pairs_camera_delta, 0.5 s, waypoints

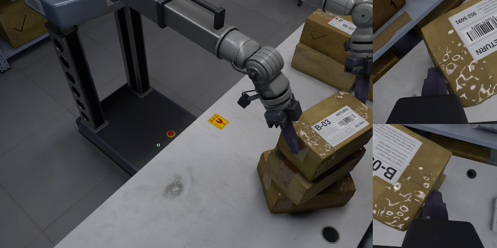R 263 58 821, 42 76 50, -54 65 -54, 0. L 462 -45 901, 10 93 36, -99 14 -9, 0. Camera 991, 0 -62 -78

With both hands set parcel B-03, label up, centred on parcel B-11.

R: position x=+8 y=+4 z=+16 rotation rx=+0.6 ry=+0.2 rz=-1.3 grip=+1 | L: position x=-10 y=+15 z=+8 rotation rx=-0.8 ry=-0.2 rz=+1.3
